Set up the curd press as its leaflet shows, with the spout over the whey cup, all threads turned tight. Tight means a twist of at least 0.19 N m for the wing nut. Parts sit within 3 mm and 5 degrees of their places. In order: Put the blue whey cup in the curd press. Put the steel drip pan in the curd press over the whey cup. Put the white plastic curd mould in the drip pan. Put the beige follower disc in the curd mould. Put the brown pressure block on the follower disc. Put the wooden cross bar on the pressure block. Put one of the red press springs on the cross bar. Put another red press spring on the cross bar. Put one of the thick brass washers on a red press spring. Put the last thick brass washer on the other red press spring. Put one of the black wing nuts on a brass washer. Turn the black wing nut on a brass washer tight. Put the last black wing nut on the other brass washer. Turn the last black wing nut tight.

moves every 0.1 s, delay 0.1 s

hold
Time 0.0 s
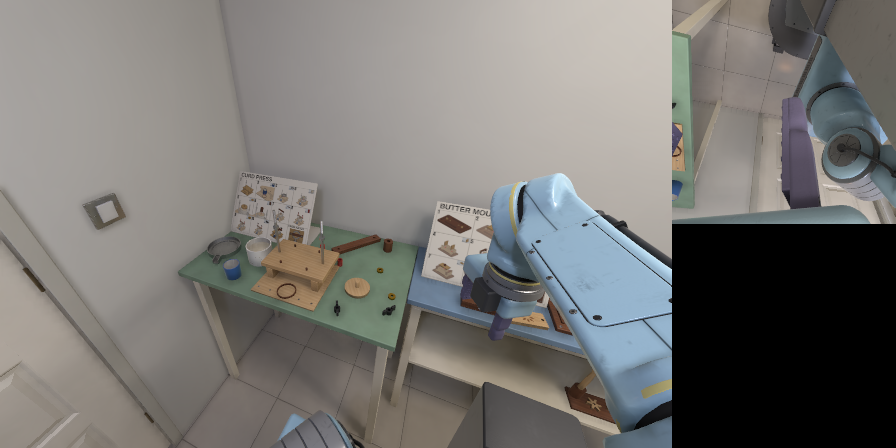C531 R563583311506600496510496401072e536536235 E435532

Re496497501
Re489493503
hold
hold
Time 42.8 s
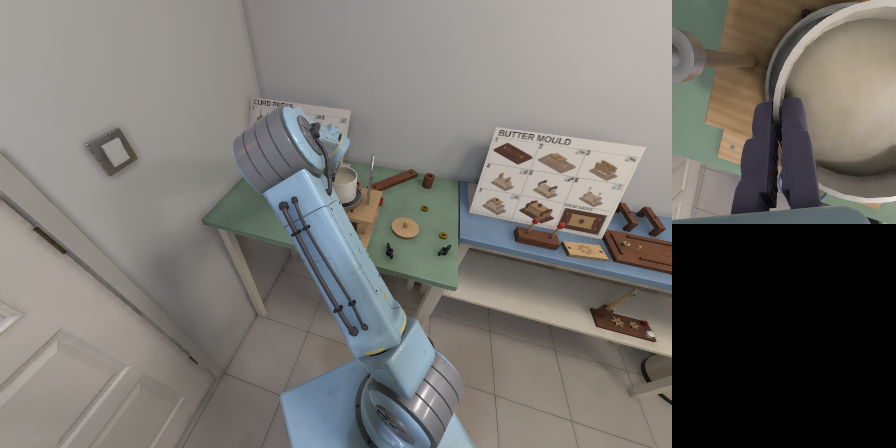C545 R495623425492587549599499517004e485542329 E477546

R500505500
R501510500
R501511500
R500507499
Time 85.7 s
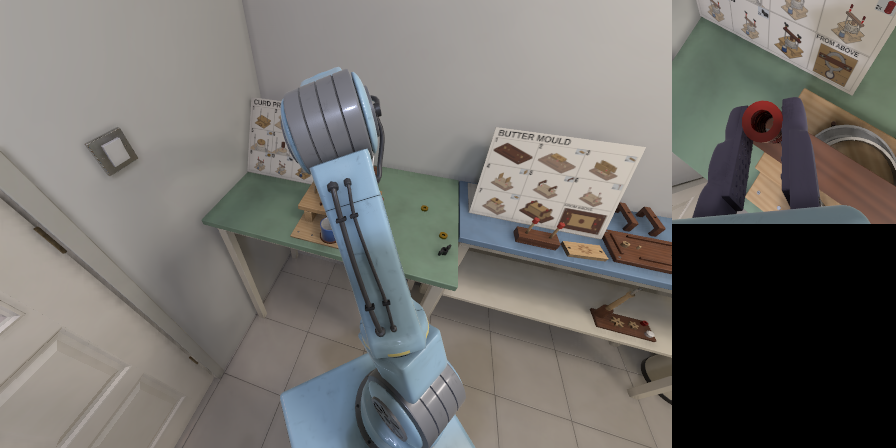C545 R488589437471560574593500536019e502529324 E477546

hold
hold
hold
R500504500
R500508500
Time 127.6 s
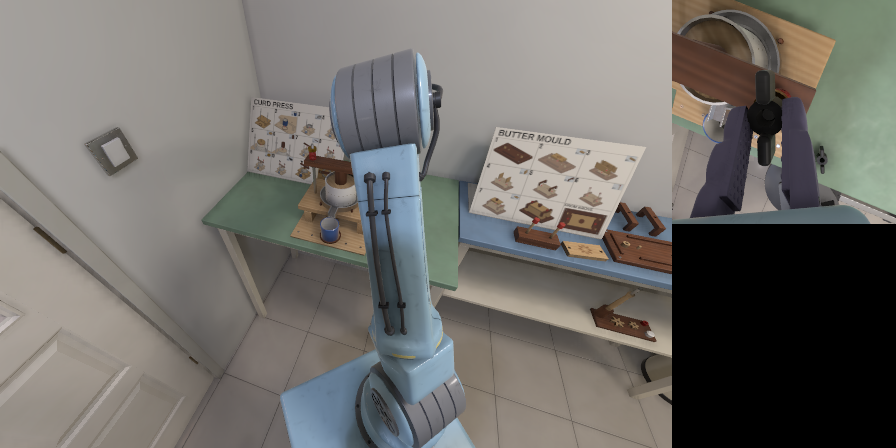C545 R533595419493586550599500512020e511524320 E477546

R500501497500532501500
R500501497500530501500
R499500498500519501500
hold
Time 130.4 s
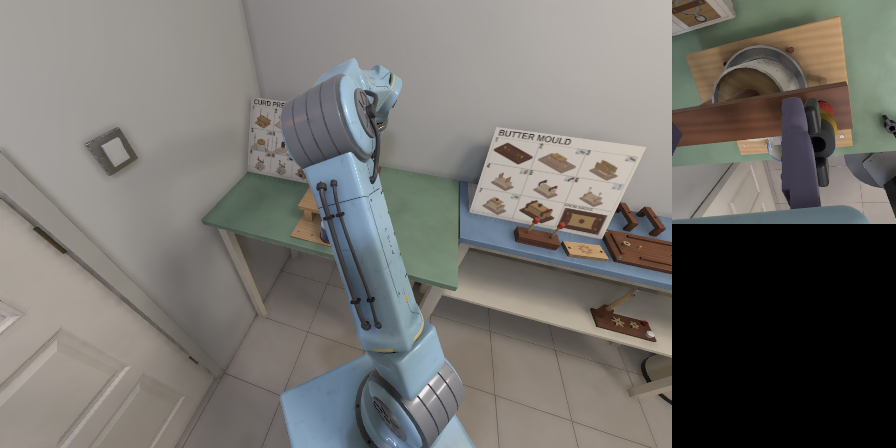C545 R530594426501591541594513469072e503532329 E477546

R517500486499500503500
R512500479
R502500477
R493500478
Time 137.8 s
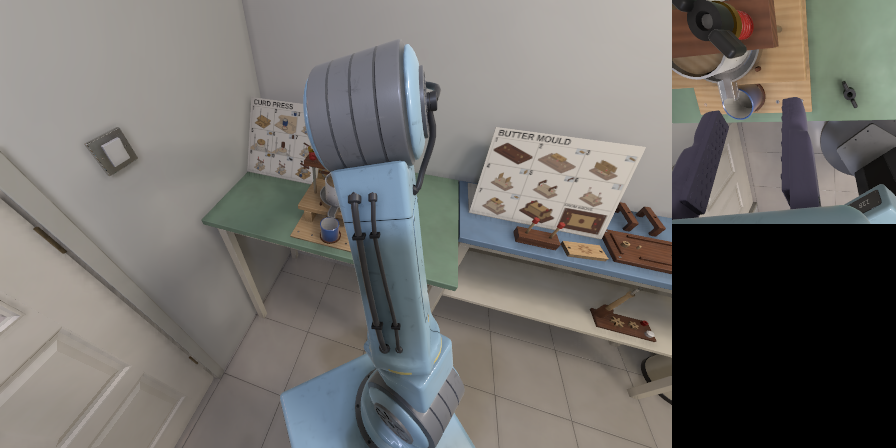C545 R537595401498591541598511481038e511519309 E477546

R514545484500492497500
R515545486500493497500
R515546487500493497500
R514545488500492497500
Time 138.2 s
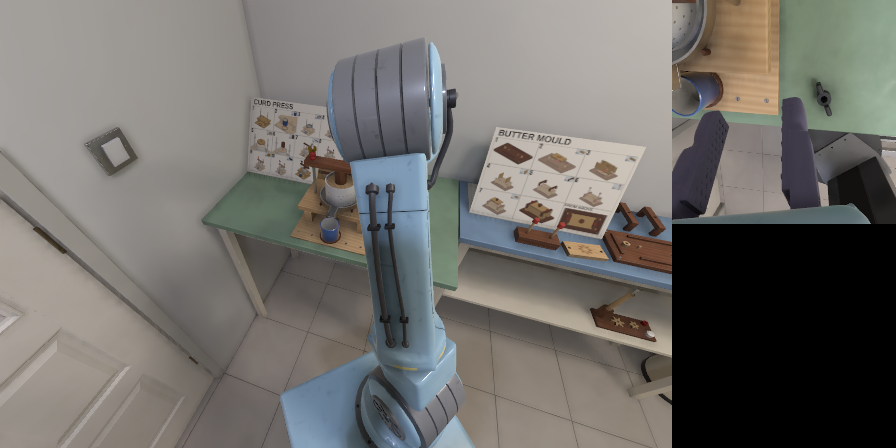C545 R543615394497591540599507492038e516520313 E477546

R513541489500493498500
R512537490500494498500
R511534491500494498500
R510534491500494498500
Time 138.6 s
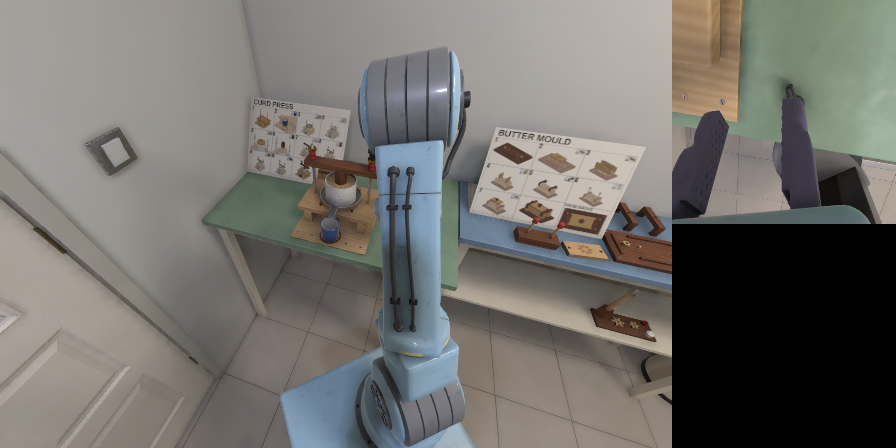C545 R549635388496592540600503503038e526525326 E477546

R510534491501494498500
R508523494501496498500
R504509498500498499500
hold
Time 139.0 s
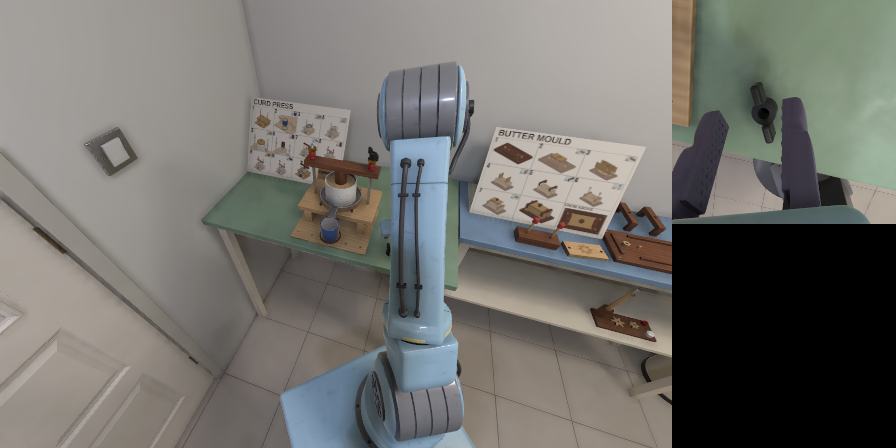C545 R553647385496591541600500510038e530529333 E477546

hold
R495509493500499500500
R492518487500498500500
R493521490
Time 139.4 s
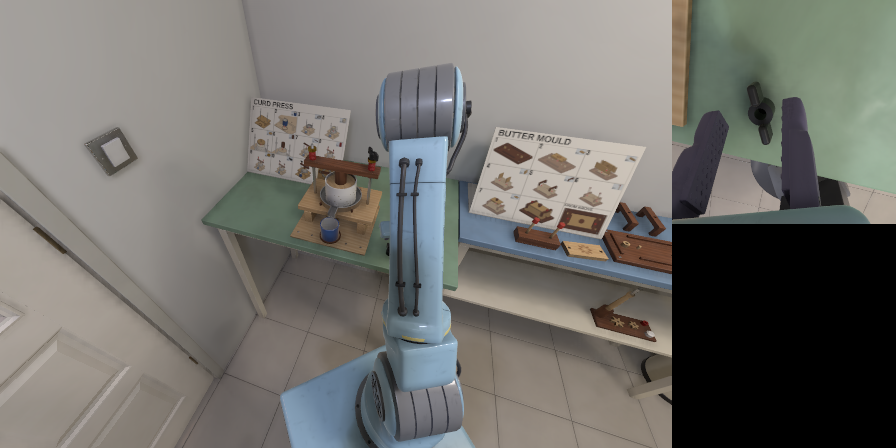C545 R552649384496591540599500511038e529530334 E477546

R498519496
R500518499
R500517500
R497512500
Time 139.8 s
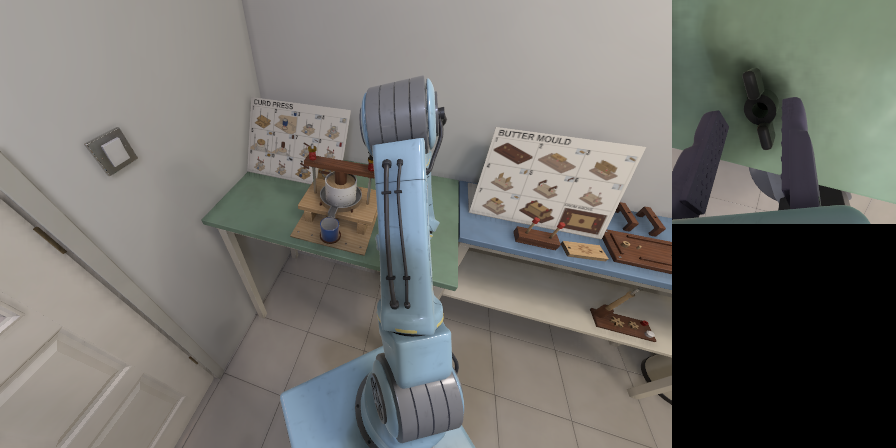C545 R550658382495591540599500512038e525538343 E477546

R494507500
R495503499
hold
hold
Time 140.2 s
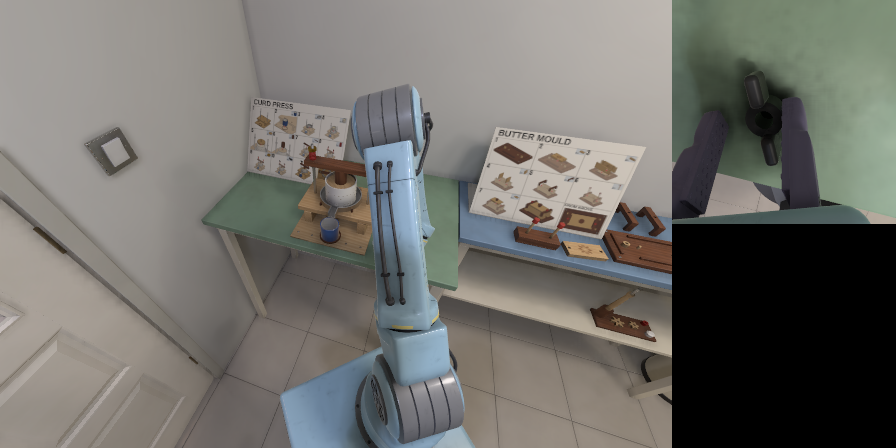C545 R549661382495591540599500512038e523539345 E477546

R500500500
R500500500500500500462
hold
hold
hold
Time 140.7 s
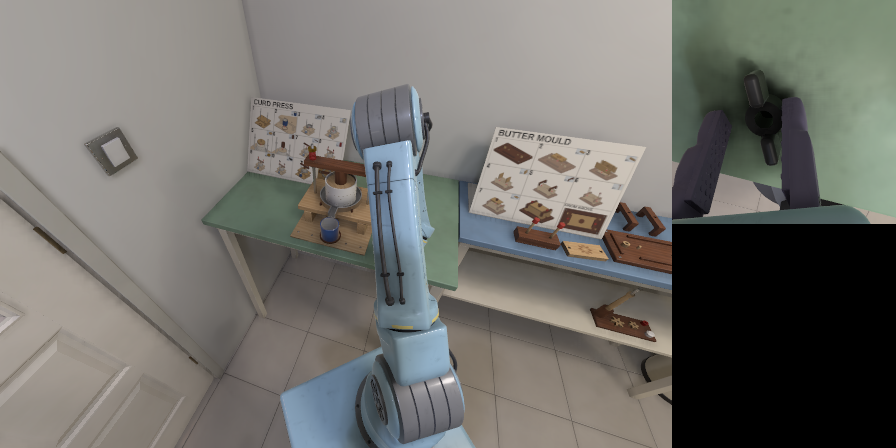C545 R549661382495591540599500512031e523539345 E477546

hold
hold
R500499500
R500494500
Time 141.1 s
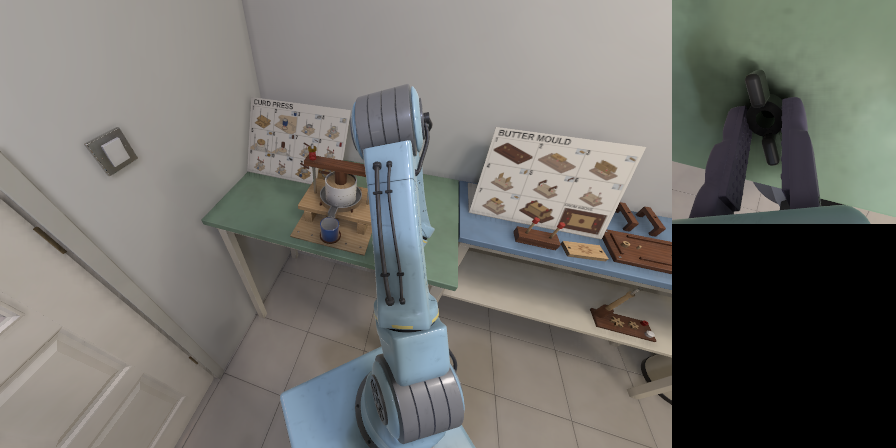C545 R549661381495591540599500512020e523539345 E477546

R500486500
R500476500
R500470500
R501479500
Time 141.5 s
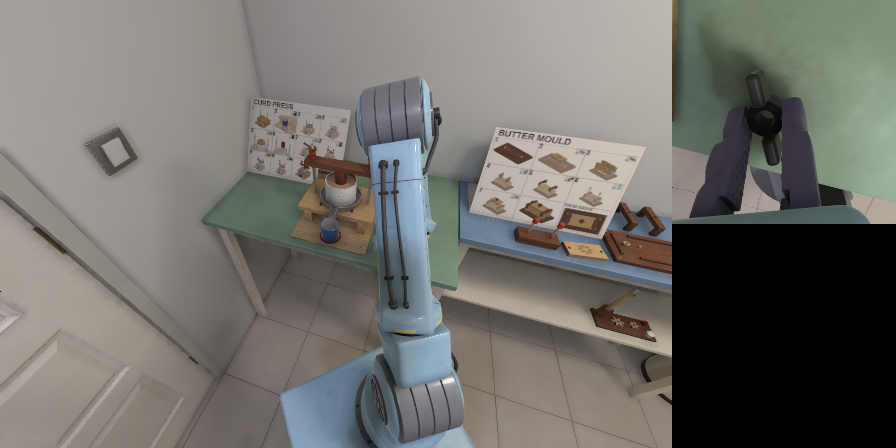C545 R549653382495591540599500512020e526531336 E477546

hold
R500500501
hold
R497497500
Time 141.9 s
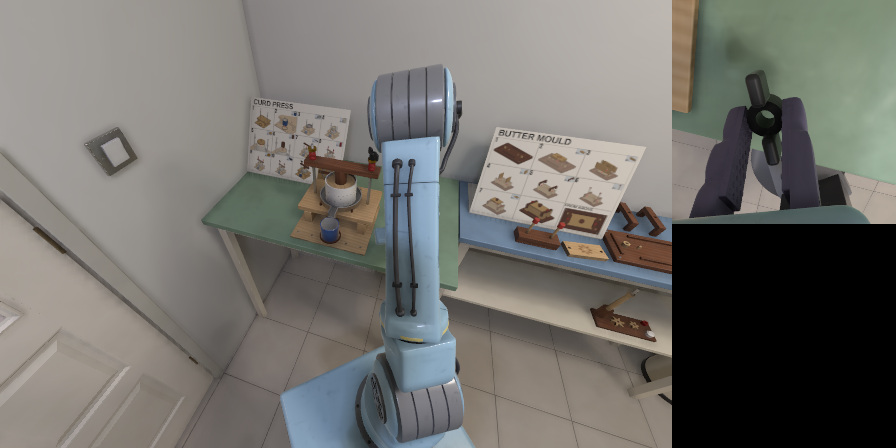C545 R549650381495591540599500512020e527530334 E477546

R486486501500499501500
R474474500500497501500
R472469501500497501500e497481467
R474471504499497501500e487486471
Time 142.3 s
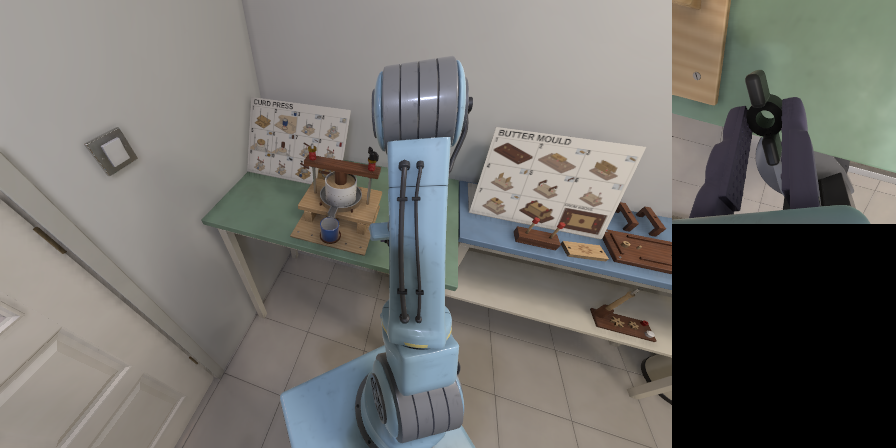C545 R543644382493591540599501514020e528525327 E477546

R475472505499497501500e482490475
R475469506499497501500e481490475
R475465508499497501500
R476462512500497501500
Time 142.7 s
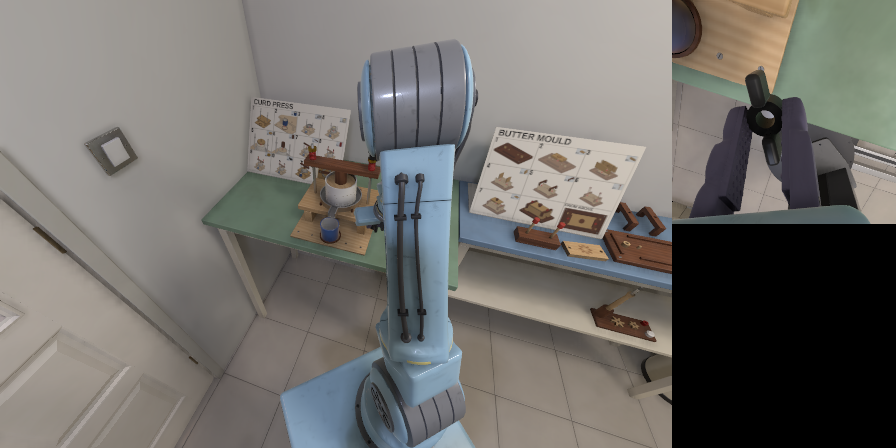C545 R530628384490592539598503520020e519519312 E477546

R477460517500496500500
R478459523500495500500e485499489
R477462527500495500500
R475466531500494500500
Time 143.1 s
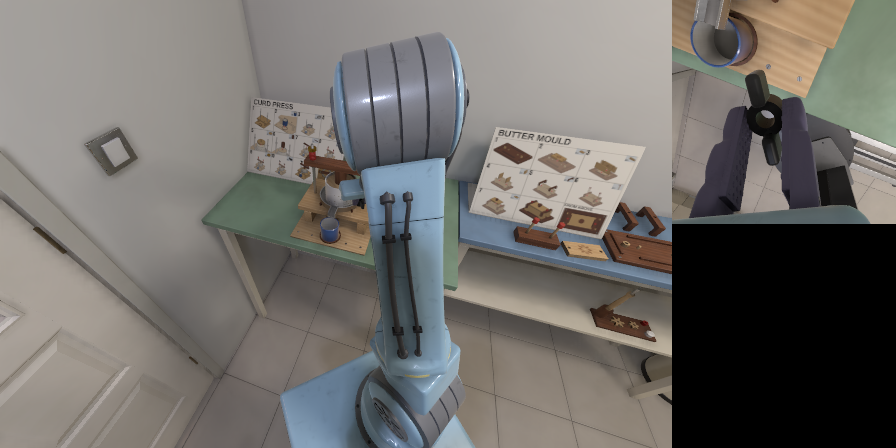C545 R521613391487592538597503525020e515518307 E477546

R475471533500493500500
R472475537500493500500
R471479538501493499500
R470482539501492499500
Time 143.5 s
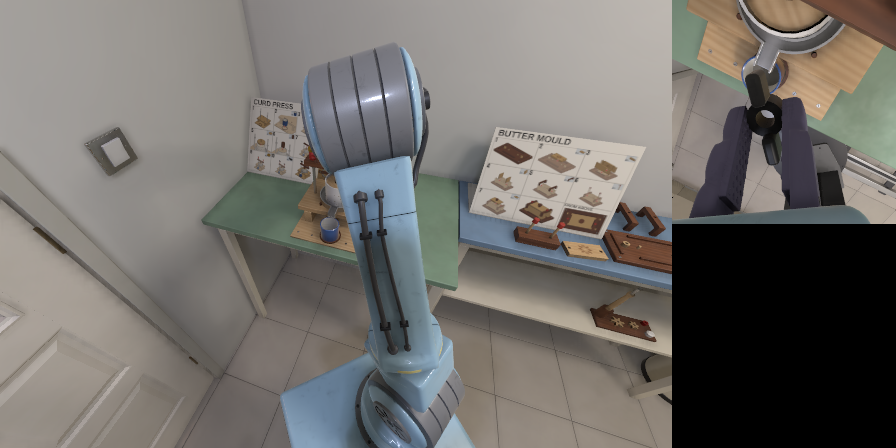C545 R508598407484592536593502536020e507523314 E477546

R469484540501492500500
R469486541501492500500
R469487541501492500500
R473493536501493500500
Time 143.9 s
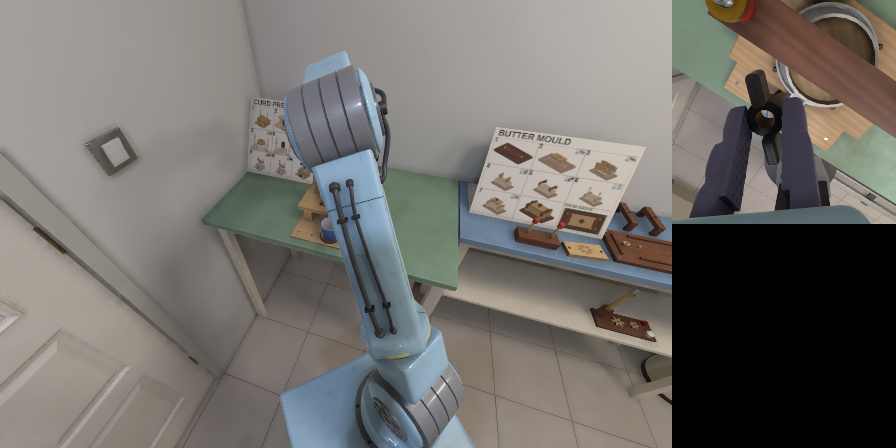C545 R497592422481592535589501545020e503529324 E477546

R479503527501494500500
R487505516501496500500
R495503507
hold
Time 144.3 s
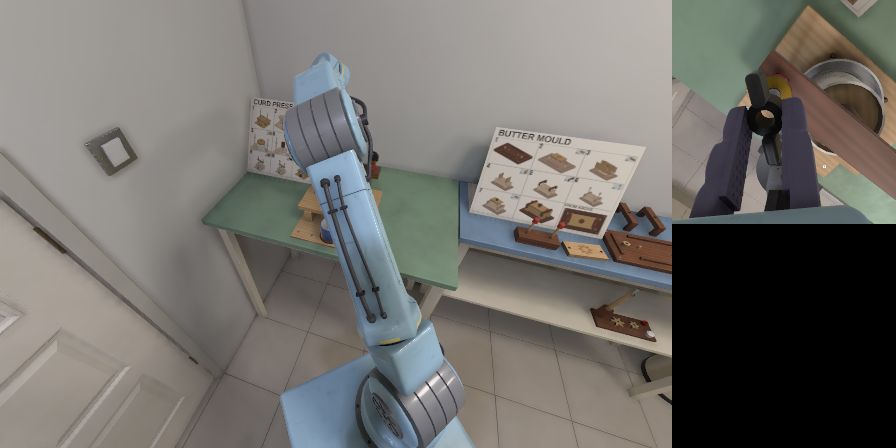C545 R487592435479592534585500553020e500539336 E477546

hold
R500501500
R500504500
R500507499
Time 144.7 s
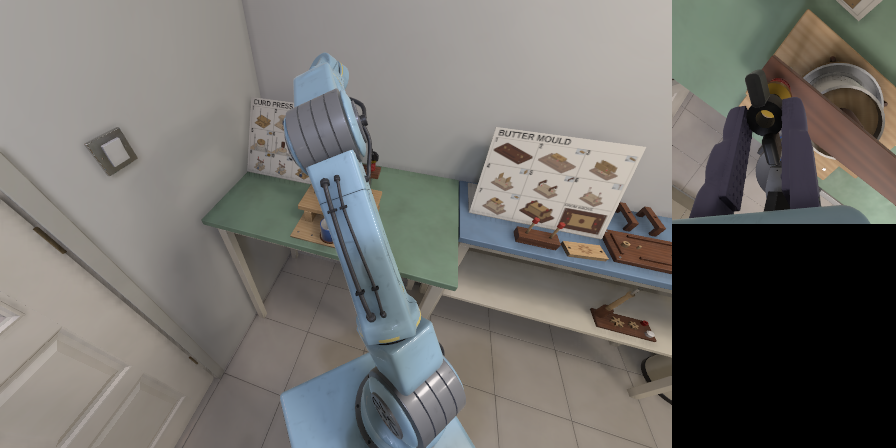C545 R487592435478592534585500553020e500539336 E477546

R500507500
R500505500
R500503500
hold
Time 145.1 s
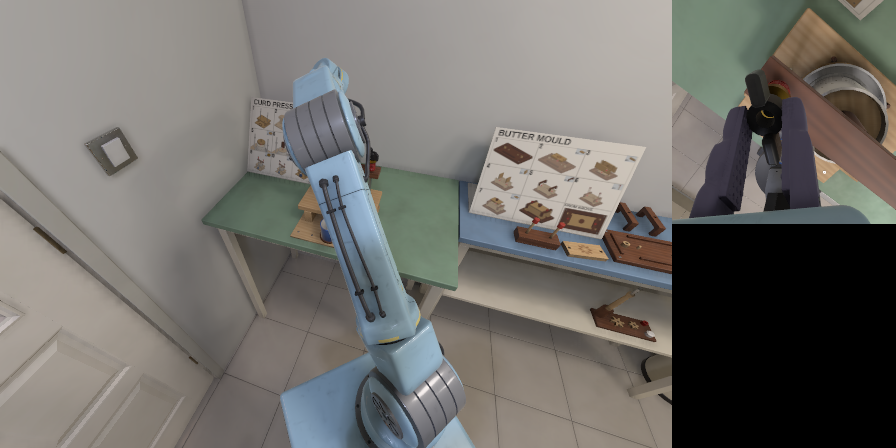C545 R487595435479592534585500553020e499539336 E477546

hold
hold
R500501500
R500502500500502501500
R501502499500514501500
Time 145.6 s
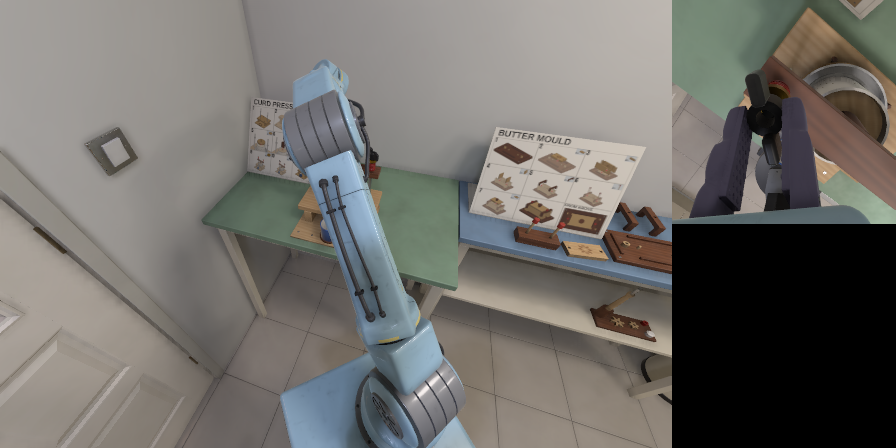C545 R487595435478592534585500553020e499539336 E477546

R501501498500526500500
R501500497500531500500
R500500497500532500500
R500500497500532500500
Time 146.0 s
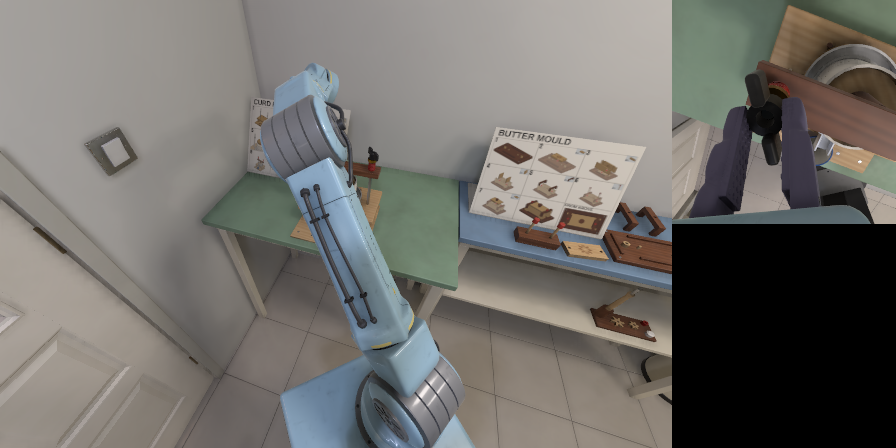C545 R487595434495591540599500512020e490540332 E477546

R500500497500530500500
R500500498500519500500
hold
R500500500500501500500
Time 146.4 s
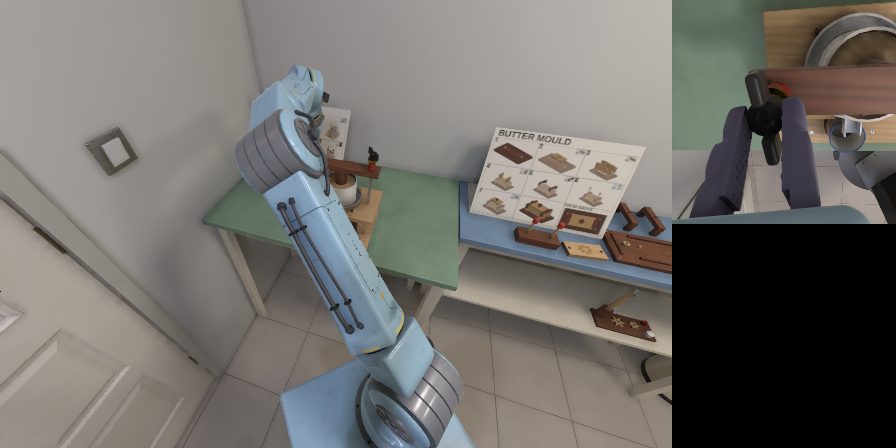C545 R487595433506591540599500483020e484544331 E477546

hold
R500500500500500500540
R500500500500500500540
R499500500500500500540
R499500500500500500540
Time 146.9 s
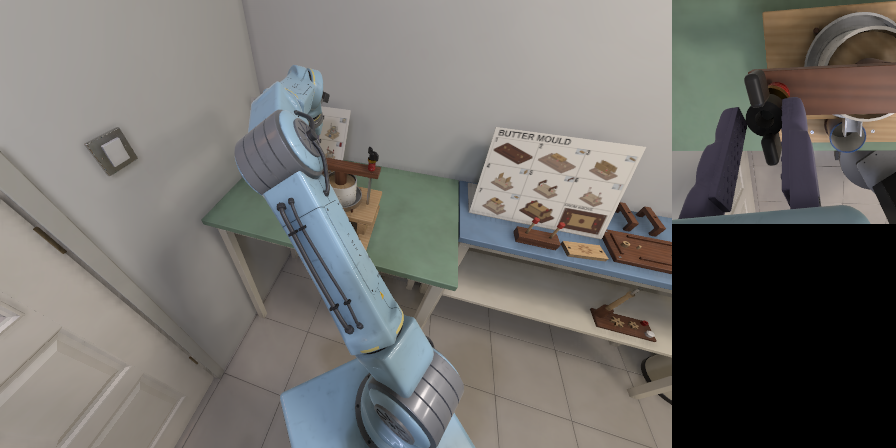C545 R488595433507591540599500483036e484544331 E477546

R499500500500500500528
hold
hold
hold
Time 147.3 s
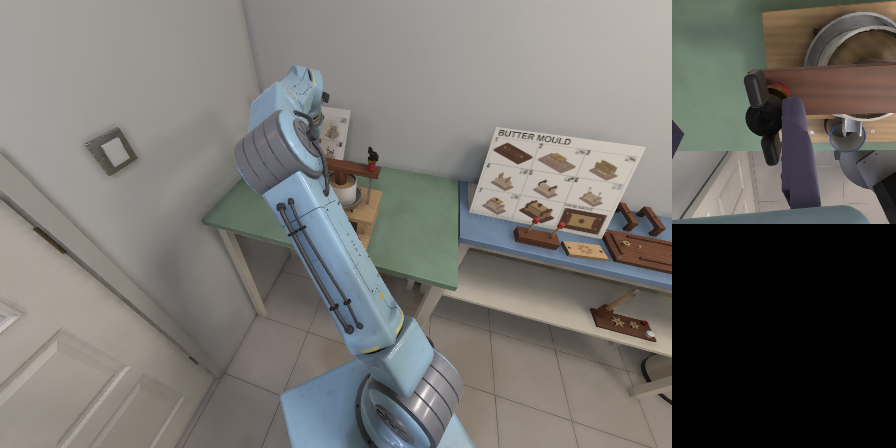C545 R488595433507591540599500483071e484544331 E477546

R499500499
R501497495
R501495491
R494495487500500502500
R484497487500500504500
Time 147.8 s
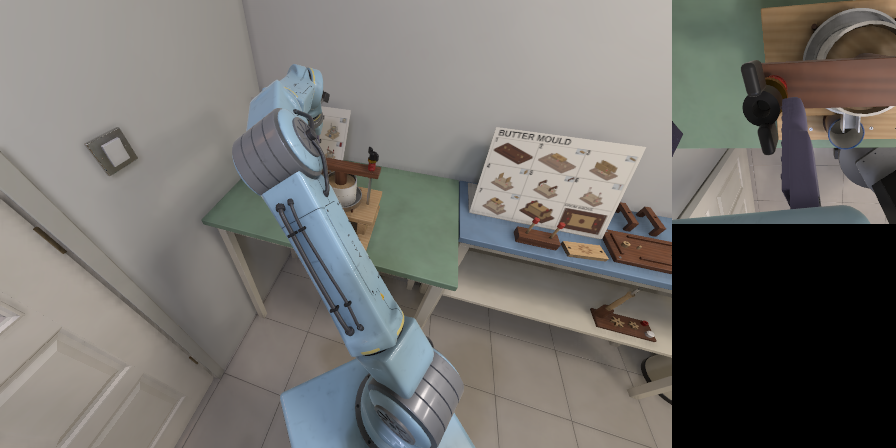C545 R488594431507591540599500483071e484542329 E477546

R480498493500499504500
R480499501499499504500
R481500511499499504500
R486500518500499504500
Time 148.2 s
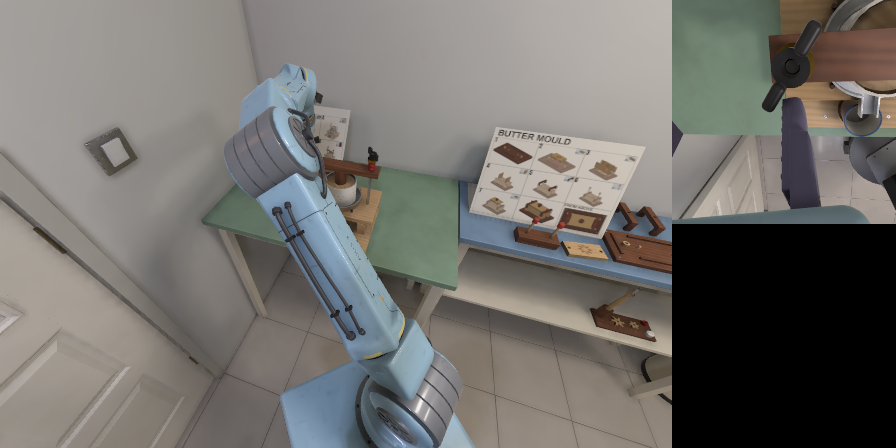C545 R479593429500592540598506484071e483542328 E477546

R496501522500499504500
R505500522500499505500
R514500520500499505500
R520500516500499504500
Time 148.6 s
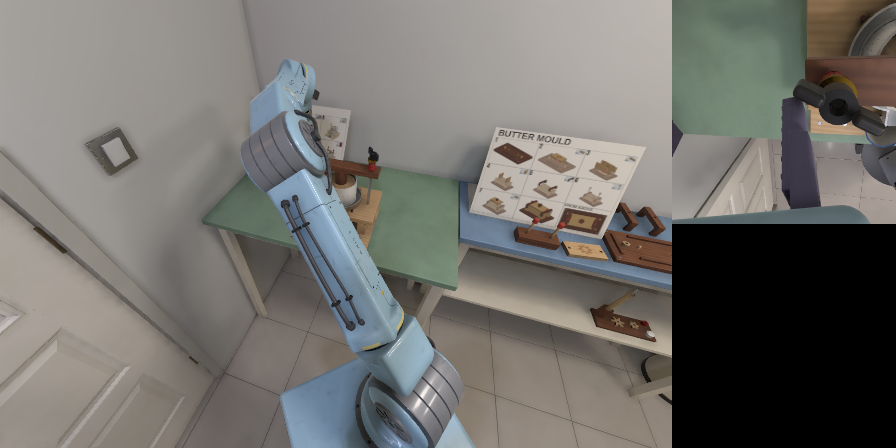C545 R479593437494592539598513485071e488546337 E477546

R521500508500499504500
R521500499500499504500
R520500489
R515500481
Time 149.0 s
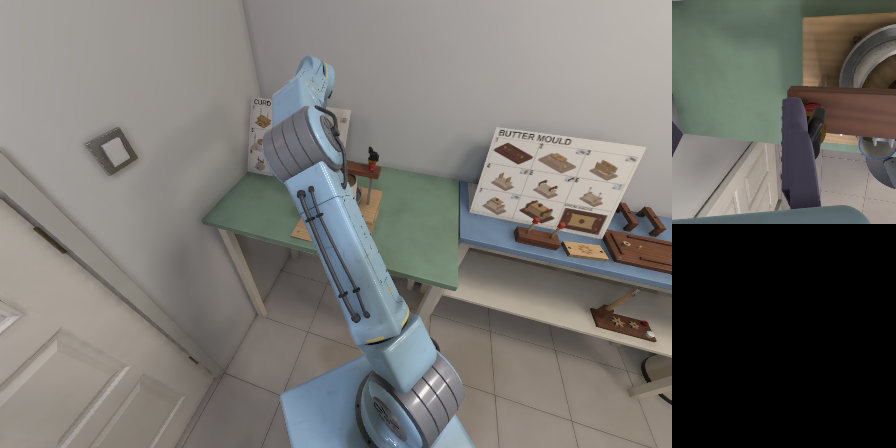C545 R487593439488591539597519486071e493543337 E477546

R506501478
R498501478
R490500481
R482500484
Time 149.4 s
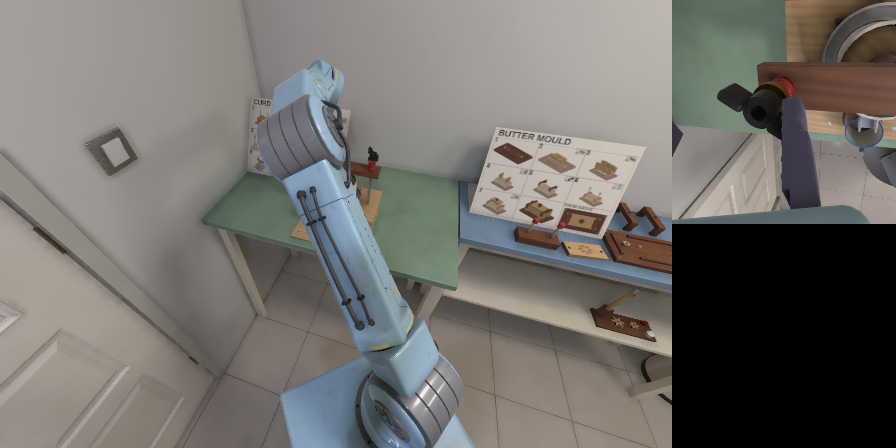C545 R488594431488591539597519487071e491537329 E477546

R479500492
R479500499
R481501509
R485501516
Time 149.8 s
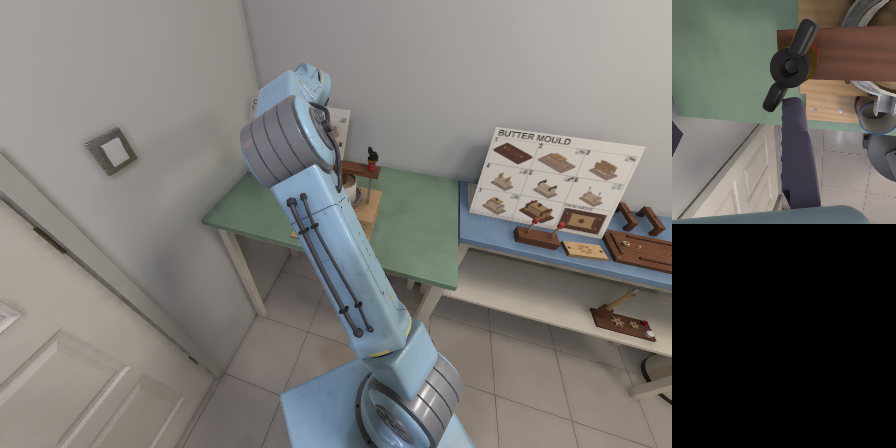C545 R481594428488591539597518486071e488538327 E477546

R494500521
R502500522
R511500520
R518500517
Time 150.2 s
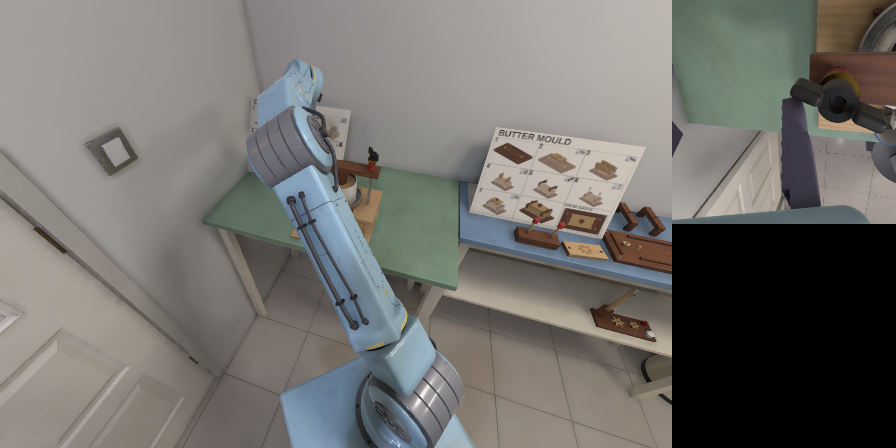C545 R478594436488591539597518486071e488544335 E477546

R521500511
R520500503
R519501492
R516501483
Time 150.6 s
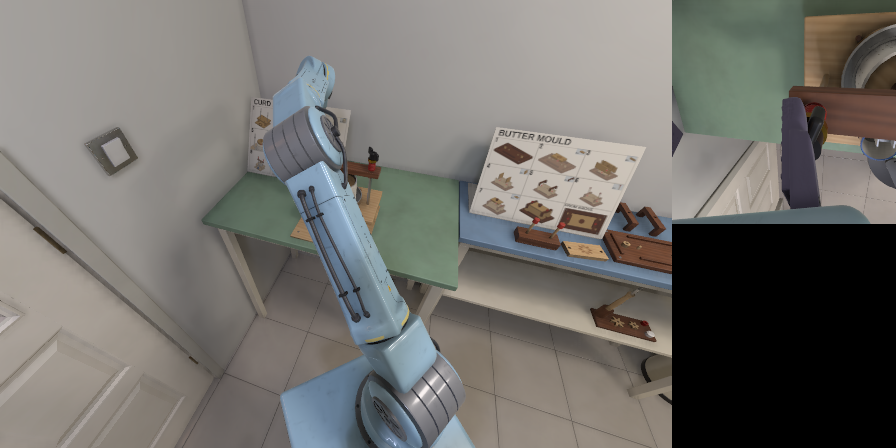C545 R486594440488591539597518486071e492544338 E477546

R509500478
R501500478
R491500479
R483500483
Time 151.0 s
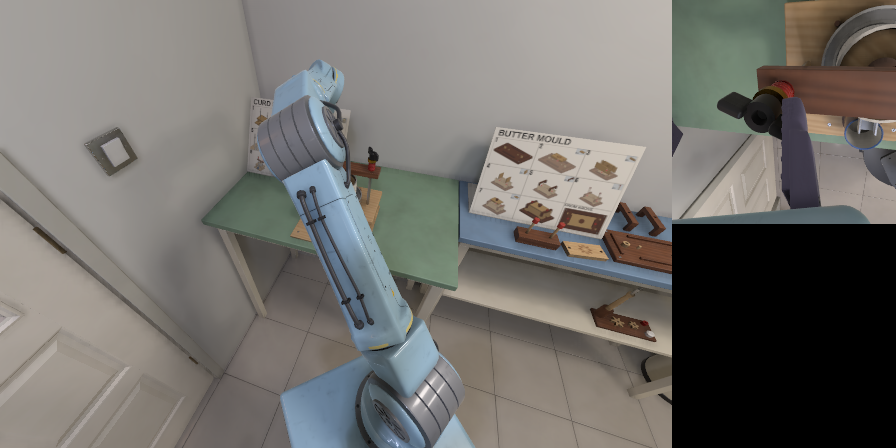C545 R489594431488591539597518486071e491538329 E477546

R480500489
R479500496
R479501506
R482501515
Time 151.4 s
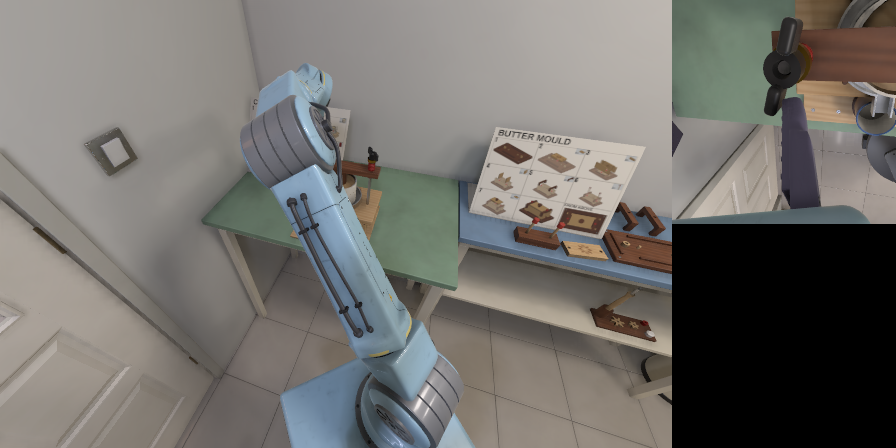C545 R481594428488591539597518486071e487539328 E477546

R490500520
R499500521
R508500521
R516501519
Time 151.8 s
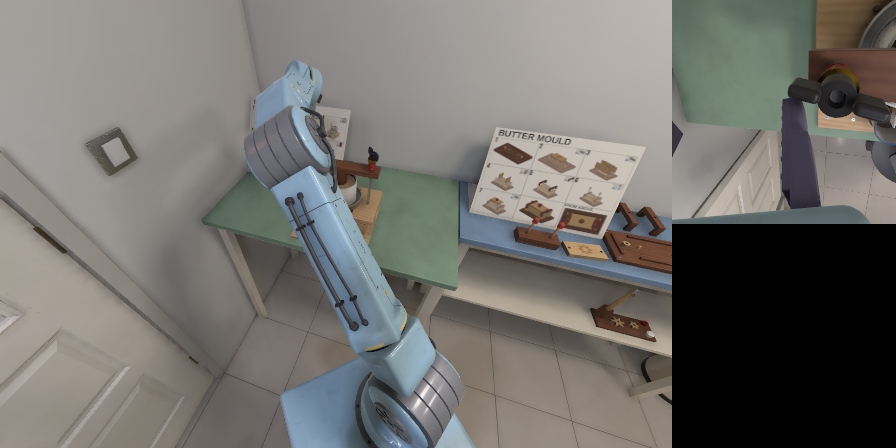C545 R478594436488591539597518486071e488545336 E477546

R521501513
R521500506
R520500495
R518500486
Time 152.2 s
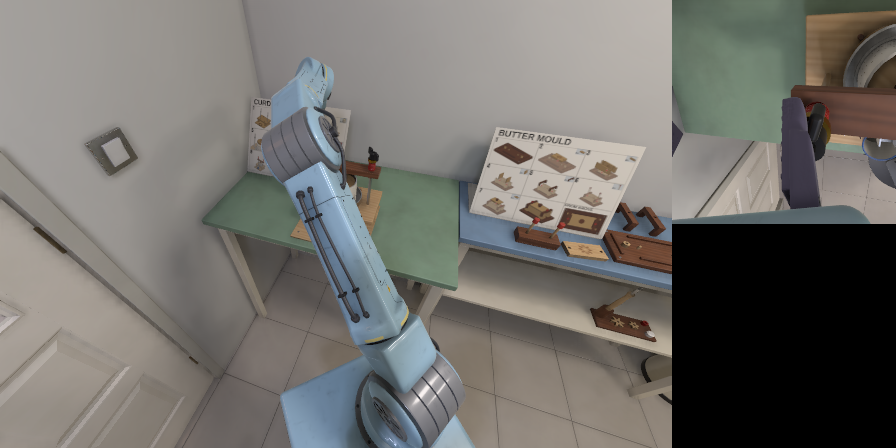C545 R486594440488591539597518486071e492545338 E477546

R511500479
R503500478
R494501479
R486500481
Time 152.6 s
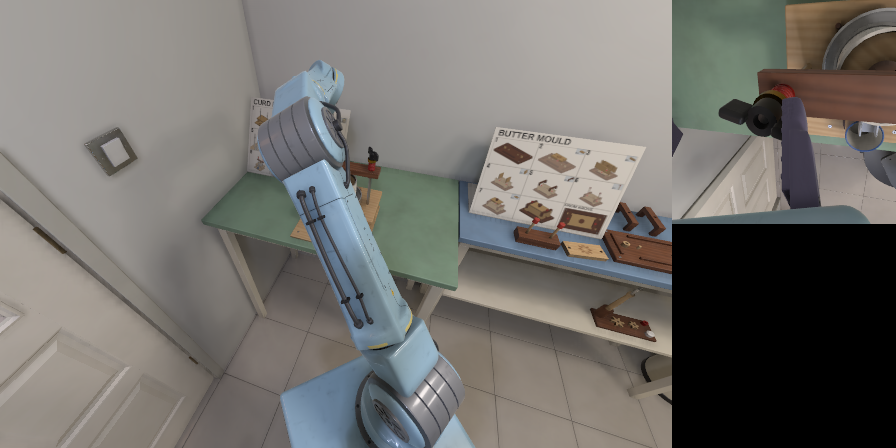C545 R489594432488591539597519486071e491538330 E477546

R481500487
R479500493
R479501503
R480501512
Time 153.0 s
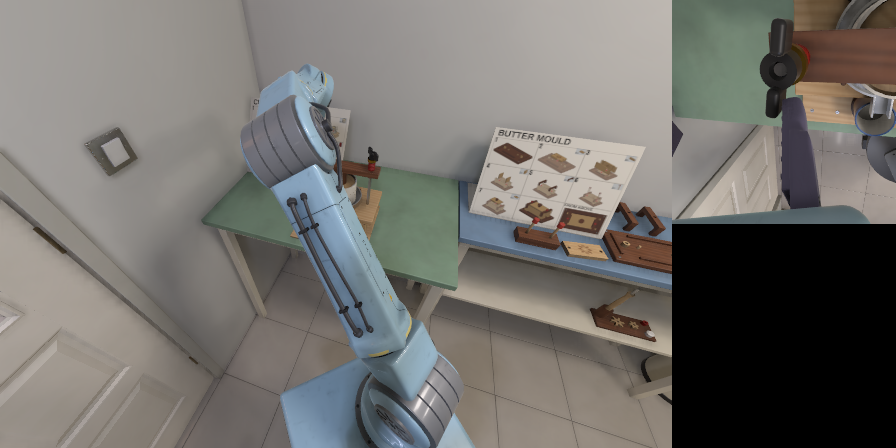C545 R481594428488591539597518486071e487539327 E477546

R487501519
R496500521
R506500522
R514500521
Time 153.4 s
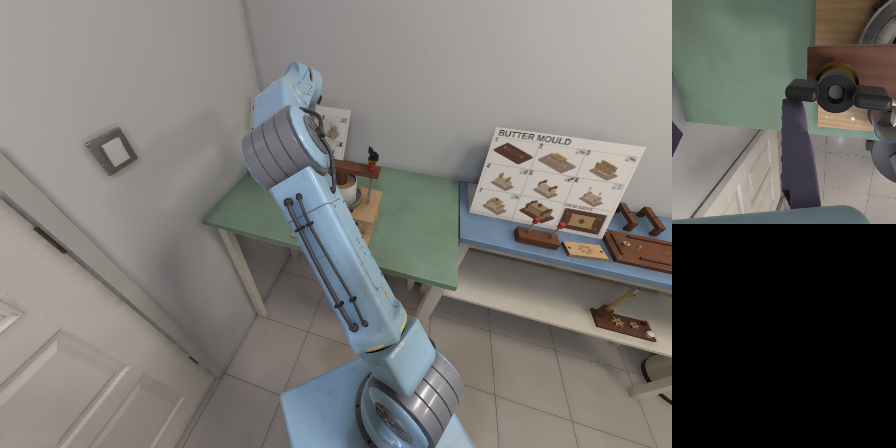C545 R477594435488591539597518486071e488545335 E477546

R519501515
R521500508
R520500498
R519500489
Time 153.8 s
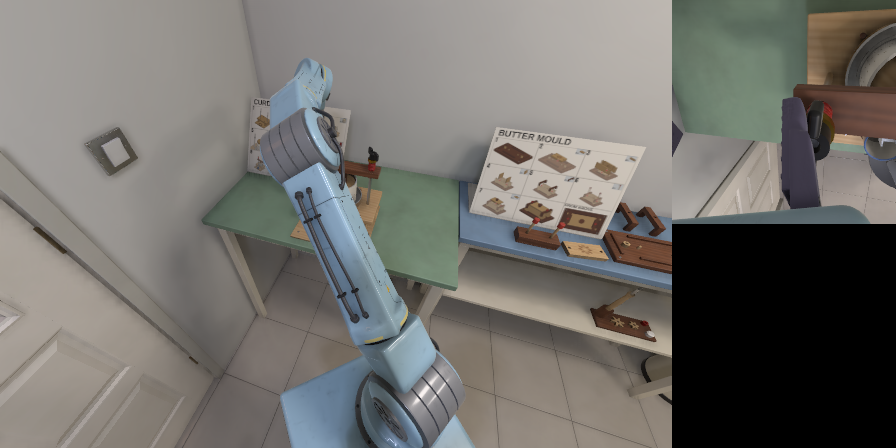C545 R485595440488591539597518486071e492545338 E477546

R513500482
R506500481
R502501488
hold
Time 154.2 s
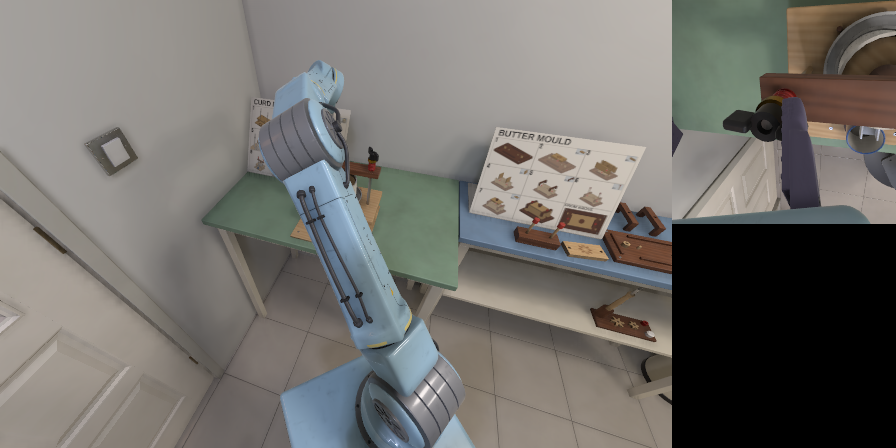C545 R489595434488591539597519487071e492540333 E477546

hold
R499500498
hold
R498500497
R498500495
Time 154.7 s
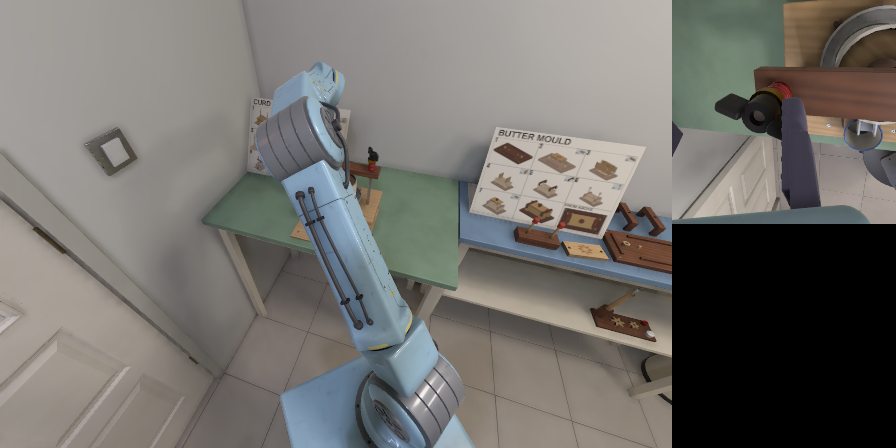C545 R490595433488591539597518486071e492540332 E477546

R497500494
R496500493
hold
hold
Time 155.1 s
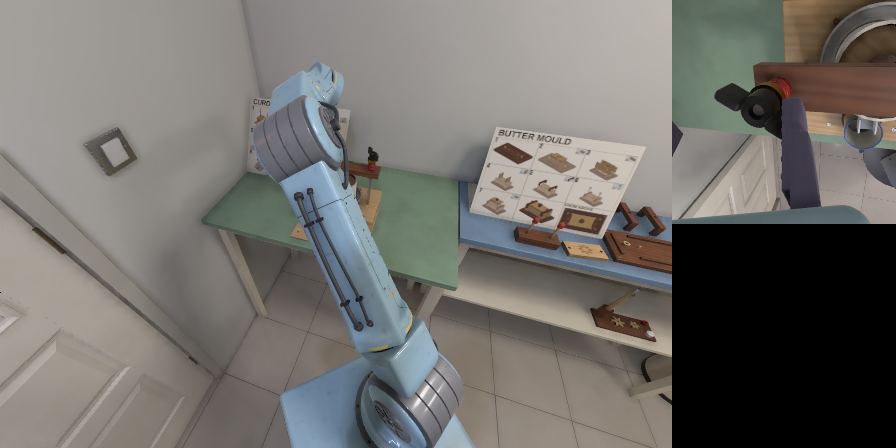C545 R489595432488591539597518486071e491539331 E477546

hold
R499499498
R502496500
R502480501
R502465497
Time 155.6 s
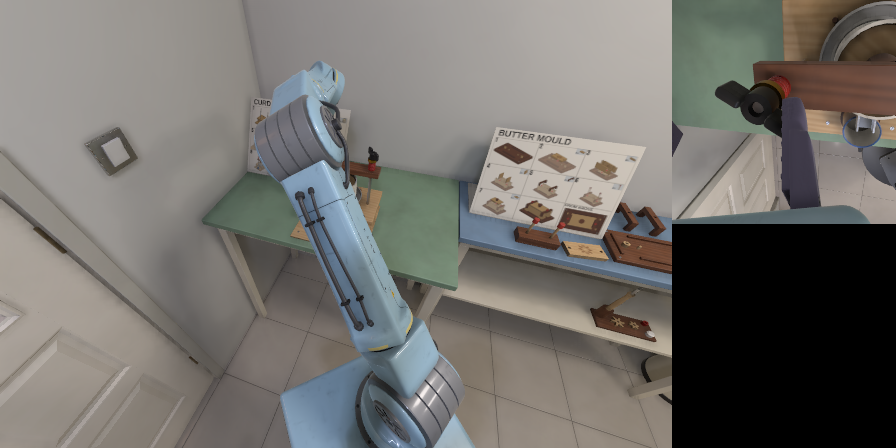C545 R490591432488591539597518486071e492539331 E477546

R505466479
R509476460e511470462
R511480452
R513481451
